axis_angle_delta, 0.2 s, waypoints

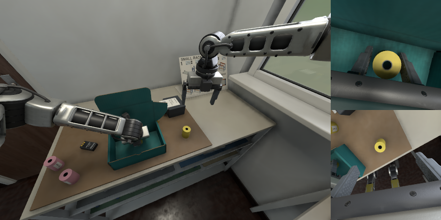R 485 -136 238, 0 0 -100, 0 -100 0, 110. L 433 143 39, 41 15 -90, 34 -94 0, 50. Base. Head 0 43. Camera 123 0 527, 73 0 -68, 0 -100 0

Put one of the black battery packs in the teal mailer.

left position: -0.1 0.1 4.9; rotation: 0.00 0.11 -0.99 0.9
base: 0.0 0.0 0.0
head: 0.2 -0.5
